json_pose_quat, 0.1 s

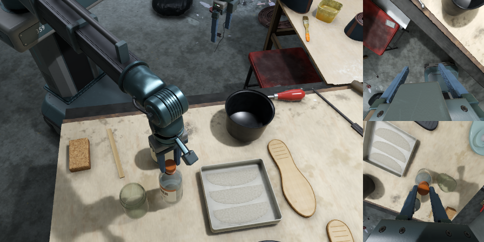R 748 -308 201, -1 0 -100, -39 -92 1, 31. L 569 217 201, 0 0 -100, 0 -100 0, 80. Camera 992 -581 894, -35 47 -81, 80 60 0
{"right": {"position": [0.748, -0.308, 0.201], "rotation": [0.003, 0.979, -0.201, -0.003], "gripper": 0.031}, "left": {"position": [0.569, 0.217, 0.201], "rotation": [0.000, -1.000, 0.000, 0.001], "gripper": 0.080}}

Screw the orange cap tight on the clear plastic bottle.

{"right": {"position": [0.748, -0.308, 0.195], "gripper": 0.000}, "left": {"position": [0.568, 0.216, 0.196]}}
